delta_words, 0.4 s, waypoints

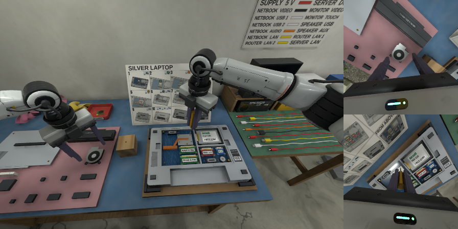R 86 402 345, 0 100 0, 69 0 -73, 17. L -319 446 252, 0 100 0, 66 0 75, 82. Base. Head 0 45. Camera 1335, 0 71 71, 100 0 0

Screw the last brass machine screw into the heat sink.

R left 1 ccw 55 close 17 L right 0 B500500500
